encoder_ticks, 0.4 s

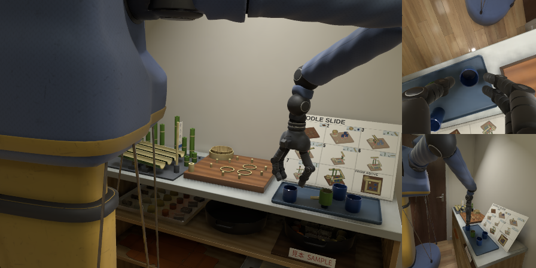R joints 90 82 -120 119 -63 -15 68, 477 -552 893, 0 0 -100, 56 83 0, 61, tips 0 -43 177, 15 41 178, -15 41 178. Torso joints 862. Base. Camera -751 -500 1341, 94 22 -24, 23 -97 3
3068,2980,685,3407,1326,1883,2826,61,0,-43,177,15,41,178,-15,41,178,862,0,0,2048

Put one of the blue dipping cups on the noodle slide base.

3054,2961,652,3381,1375,1873,2811,61,0,-43,177,15,41,178,-15,41,178,860,0,0,2048
